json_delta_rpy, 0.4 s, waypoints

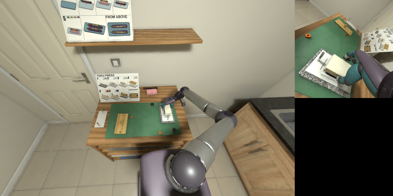R 570 -65 97, 0 0 -100, 0 100 0, 52, tips 15 12 125, 24 79 126, 6 79 125, -10 42 56, -22 41 51. Base. Camera 20 148 929, 63 -3 -77, -5 -100 0

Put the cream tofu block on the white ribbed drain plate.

{"arm": {"position": {"x": -0.2, "y": -1.0, "z": -3.1}, "rotation": {"roll": -0.1, "pitch": 0.2, "yaw": 0.0}, "grip": 0.38, "thumb": {"thumb_x": 0.7, "thumb_y": 12.1, "thumb_z": -1.1}, "index": {"index_x": -1.1, "index_y": -6.8, "index_z": -1.4}, "middle": {"middle_x": -0.1, "middle_y": -5.6, "middle_z": -1.1}, "ring": {"ring_x": 0.2, "ring_y": -0.1, "ring_z": 0.2}, "little": {"little_x": 0.7, "little_y": -0.8, "little_z": 0.7}}}
